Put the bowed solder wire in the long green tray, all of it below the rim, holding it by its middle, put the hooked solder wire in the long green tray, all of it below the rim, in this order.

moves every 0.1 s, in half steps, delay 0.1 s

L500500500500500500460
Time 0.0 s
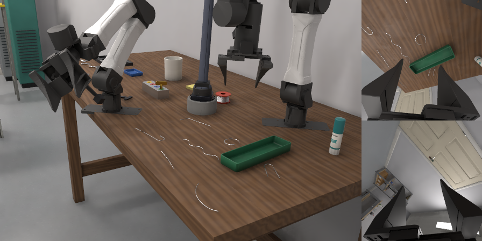C522 R427576457503525403583446489075 L541565468501600501598499482075

L494500487494512505460
L485502469486528511460
L474504446475548517477
L464504431466564521500
L462506418459572520500
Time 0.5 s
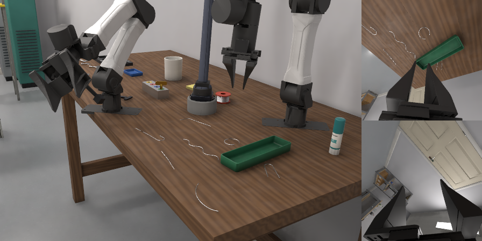C522 R427576457503525403583446489075 L538566463494600493593503465024

L461508415455578517500
L462514412453578509500
L460518408450580502500
L461522406451580495500
L462526405454580487500
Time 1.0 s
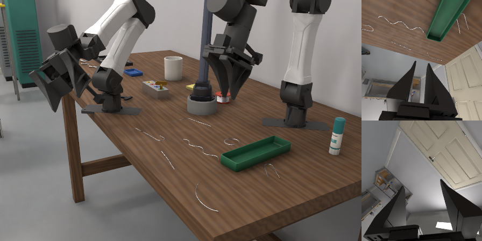C522 R427576457503525403583446489075 L529569444473592470559491420024

L459532407458580478500
L462538407464580471500
L463544411471578463500
L464546413477578458500
L463544416484578454500
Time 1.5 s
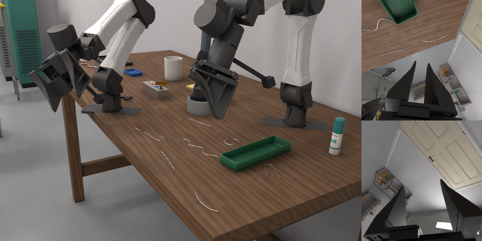C522 R427576457503525403583446489075 L521576426470588464501462407024

L464546417491580453500
L468550425498578450500
L473556431507578450500
L475562439514576451500
L479564443519574453500
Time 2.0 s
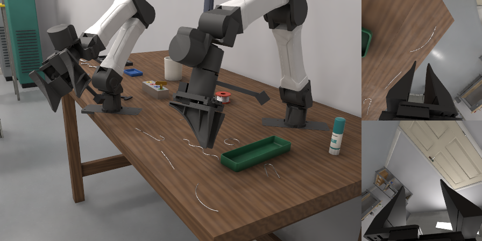C522 R427576457503525403583446489075 L514585409485596475438471427024

L482562453522568458500
L486554462521558465500
L491538473515542475500
L497522484507524488500
hold
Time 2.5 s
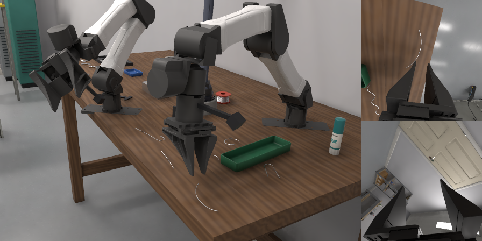C522 R427576457503525403583446489075 L511597401504600492409501459024

L499502494
hold
L501518493502500499500
L507544496507498496500
L512562501513498494500
L510568502513498494500
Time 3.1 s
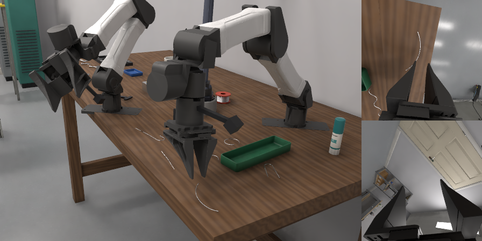C522 R427576457503525403583446489075 L511598401505600494408502461024

L508560503511498495500
L505548502507498496494
L504538503
L504534503
L507536505
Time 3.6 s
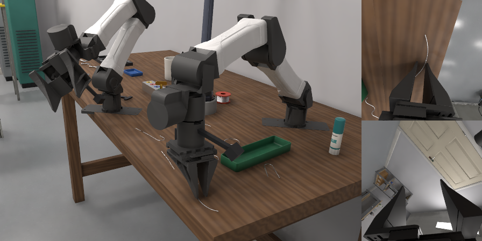C522 R427576457503525403583446489075 L512606401507600498409506460018

L512546510
L512552510
L512554510510500493482
L512554510
hold
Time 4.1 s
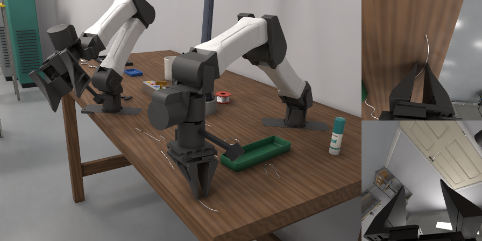C522 R427576457503525403583446489075 L512606400506600497408505460014

hold
hold
L503546505
L503534505
L503516505506500499500
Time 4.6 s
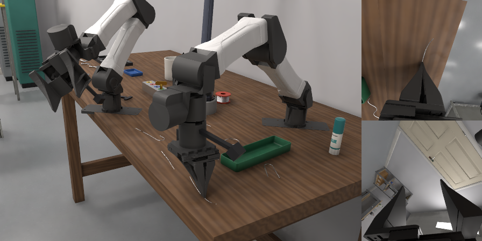C522 R427576457503525403583446489075 L513606400508600497409506460000

L501492506503500501500
L501470506500500504500
L504448505496498506500
L499442503493500508500
L499452498
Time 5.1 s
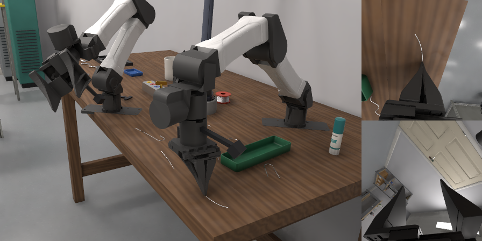C522 R427576457504525403583446489075 L513603401507600498408506460000

hold
L499488503
hold
hold
hold
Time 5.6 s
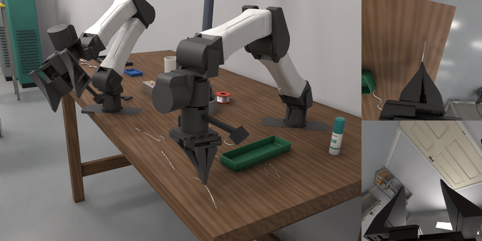C522 R427576457503525403583446489075 L513598401505600495408502460000

hold
hold
hold
hold
hold
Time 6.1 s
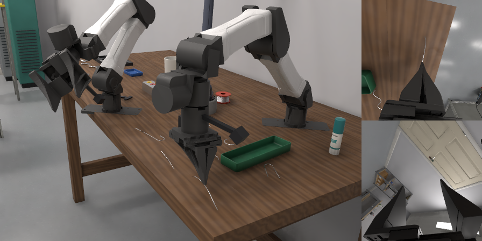C522 R427576457503525403583446489075 L513598401505600495408502460000

L511476513495482509500
L521460525488462517500
L534450541483444524500
L542448551482434527500
L548458561487430528500
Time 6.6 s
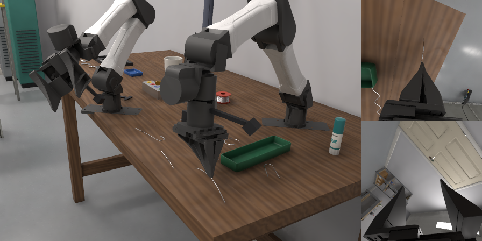C522 R427576457503525403583446489075 L515593404498599488417492445000

L553466568493428526500
L558474574500426522500
L563476578507424519500
L564478580513424514500
L563478583517424507500
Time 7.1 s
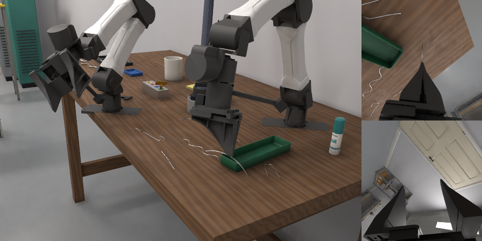C522 R427576457503525403583446489075 L526586417489597479460476411000

L563486583522424500500
L564494580528426493500
L561502575532428484500
L558504569532430478500
L550508562532432473500
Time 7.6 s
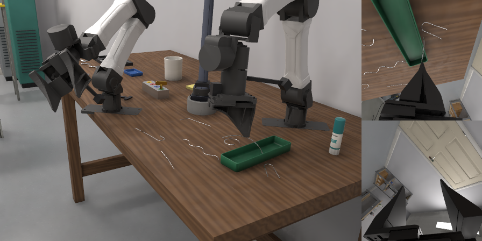C522 R427576457503525403583446489075 L540585434499600492513492401000

L546518558531436472500
L540524550530442470500
L531528541525450470500
L519522526516468479500
hold
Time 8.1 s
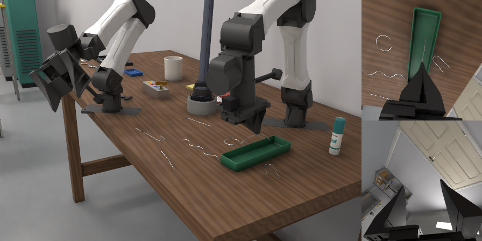C522 R427576457503525403583446489075 L550588446519597518555504417000

hold
hold
hold
hold
hold
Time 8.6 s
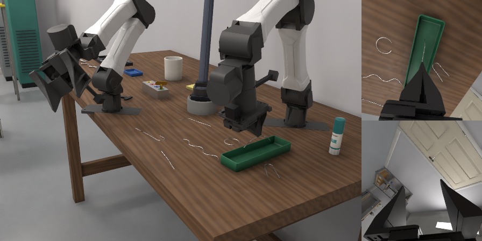C522 R427576457503525403583446489075 L551589448522595521560504420000

hold
hold
hold
hold
hold
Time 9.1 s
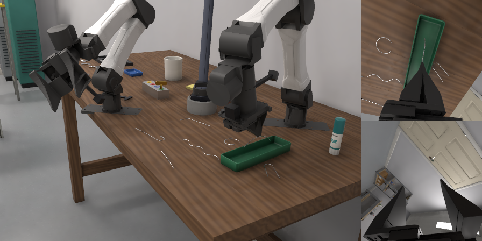C522 R427576457503525403583446489075 L551589448522595521560504420000

hold
L501520502502502499500
L501540502504506500500
L503556501504508500500
L502560499504508498500
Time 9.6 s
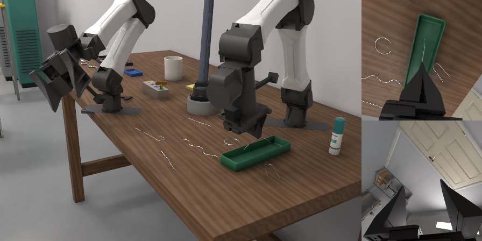C522 R427576457503525403583446489075 L551592448522595522559504420000

L505554496
L506546490
L506538490
L507534492
L506528495
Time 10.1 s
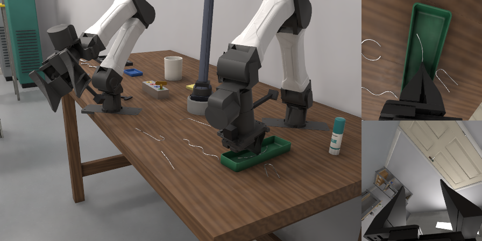C522 R427576457503525403583446489075 L551602446524595522556505418000

L508532494502500499510
L509532496502500499509
hold
L506532495
hold
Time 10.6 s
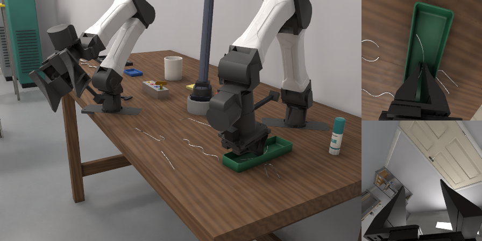C522 R427576457503525403583446489075 L552602446523595522556506418008

hold
L505510493
L504486494
L496462495496494502500
L481444498490486507516
L459442507481470516500
L437452517476454523500
L410466530474442528500
